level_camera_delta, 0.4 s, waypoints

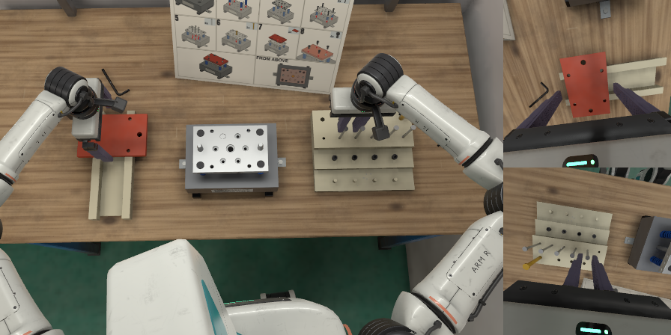R 228 970 347, 0 100 0, -100 0 -2, 23. L -345 1039 357, 0 100 0, 2 0 -100, 128. Base. Camera 1104, 1 97 25, 100 -1 0

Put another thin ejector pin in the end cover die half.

R498516502500500501486 L500500500499500500500 B499500500
